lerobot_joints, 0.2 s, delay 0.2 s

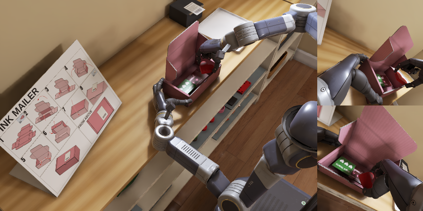R joints 32 72 -83 104 39 -87 68, 513 -82 890, 0 0 -100, 100 -1 0, 35, tips 15 13 124, 14 80 125, 6 45 63, -10 43 56, -22 42 50. L joints 45 23 -49 76 96 -53 -3, 548 66 851, -4 -97 -22, -100 6 -6, 96, tips 15 22 118, 21 -115 119, 4 -112 122, -12 -110 120, -29 -106 101. Torso joints 513. Base. Camera 87 763 1816, 38 -49 -79, -78 -63 1
{"right_j1.pos": 32.1, "right_j2.pos": 72.0, "right_j3.pos": -83.3, "right_j4.pos": 104.0, "right_j5.pos": 39.3, "right_j6.pos": -86.7, "right_j7.pos": 67.5, "right_grip.pos": 36, "right_thumb_x.pos": 14.7, "right_thumb_y.pos": 13.1, "right_thumb_z.pos": 124.4, "right_index_x.pos": 14.4, "right_index_y.pos": 80.5, "right_index_z.pos": 125.4, "right_middle_x.pos": 6.2, "right_middle_y.pos": 45.0, "right_middle_z.pos": 62.9, "right_ring_x.pos": -10.1, "right_ring_y.pos": 43.3, "right_ring_z.pos": 55.6, "right_little_x.pos": -21.8, "right_little_y.pos": 41.9, "right_little_z.pos": 50.5, "left_j1.pos": 45.0, "left_j2.pos": 23.0, "left_j3.pos": -49.5, "left_j4.pos": 75.8, "left_j5.pos": 96.3, "left_j6.pos": -53.4, "left_j7.pos": -3.0, "left_grip.pos": 100, "left_thumb_x.pos": 15.2, "left_thumb_y.pos": 22.2, "left_thumb_z.pos": 117.9, "left_index_x.pos": 21.2, "left_index_y.pos": -114.9, "left_index_z.pos": 119.2, "left_middle_x.pos": 3.6, "left_middle_y.pos": -111.6, "left_middle_z.pos": 121.7, "left_ring_x.pos": -12.4, "left_ring_y.pos": -110.1, "left_ring_z.pos": 120.1, "left_little_x.pos": -28.5, "left_little_y.pos": -106.0, "left_little_z.pos": 100.9, "t1.pos": 513.0, "forward.pos": 0.0, "left.pos": 0.0, "turn_left.pos": 0.0}

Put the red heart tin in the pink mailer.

{"right_j1.pos": 31.3, "right_j2.pos": 68.0, "right_j3.pos": -86.2, "right_j4.pos": 96.6, "right_j5.pos": 34.9, "right_j6.pos": -79.3, "right_j7.pos": 65.3, "right_grip.pos": 20, "right_thumb_x.pos": 15.3, "right_thumb_y.pos": 25.6, "right_thumb_z.pos": 123.2, "right_index_x.pos": 15.5, "right_index_y.pos": 68.5, "right_index_z.pos": 124.4, "right_middle_x.pos": 6.2, "right_middle_y.pos": 44.3, "right_middle_z.pos": 62.5, "right_ring_x.pos": -10.2, "right_ring_y.pos": 43.6, "right_ring_z.pos": 55.4, "right_little_x.pos": -21.4, "right_little_y.pos": 41.9, "right_little_z.pos": 50.5, "left_j1.pos": 45.2, "left_j2.pos": 23.1, "left_j3.pos": -49.5, "left_j4.pos": 75.9, "left_j5.pos": 96.1, "left_j6.pos": -53.5, "left_j7.pos": -2.7, "left_grip.pos": 100, "left_thumb_x.pos": 13.8, "left_thumb_y.pos": 13.8, "left_thumb_z.pos": 120.4, "left_index_x.pos": 21.2, "left_index_y.pos": -107.9, "left_index_z.pos": 122.2, "left_middle_x.pos": 4.6, "left_middle_y.pos": -107.6, "left_middle_z.pos": 122.7, "left_ring_x.pos": -12.1, "left_ring_y.pos": -102.9, "left_ring_z.pos": 122.2, "left_little_x.pos": -28.5, "left_little_y.pos": -105.9, "left_little_z.pos": 101.0, "t1.pos": 512.8, "forward.pos": 0.0, "left.pos": 0.0, "turn_left.pos": 0.0}
